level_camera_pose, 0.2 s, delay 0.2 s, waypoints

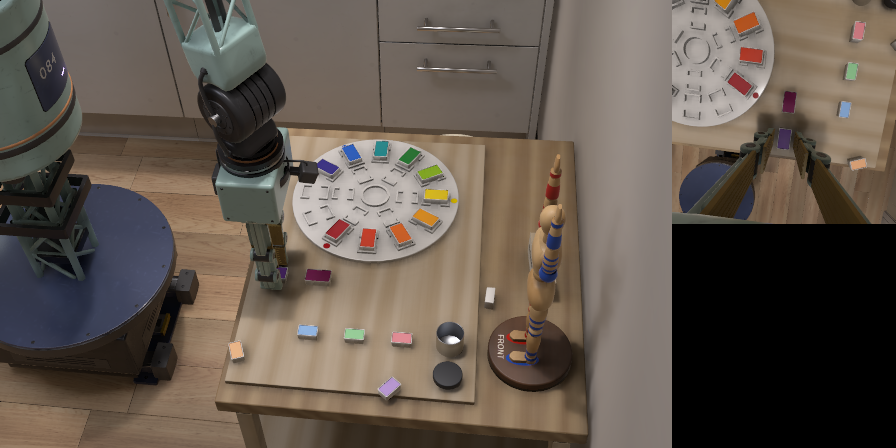R -168 1089 883, 0 100 0, -14 0 -99, 38. Camera 1129, -5 75 66, 100 6 0
R458772471500600500486500401038

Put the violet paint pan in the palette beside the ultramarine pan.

R458772471500600500486500401019
